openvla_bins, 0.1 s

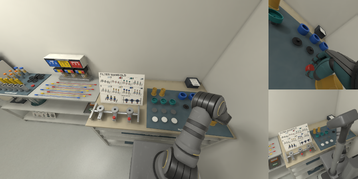R 552 222 731, 0 68 73, 44 -66 61, 19, tips 13 24 105, 18 55 105, 3 55 105. Base. Camera 1550, 0 -69 -73

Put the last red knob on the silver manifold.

112 120 123 128 120 121 10 128 129 127 128 128 128 128 128 128 128 128 128
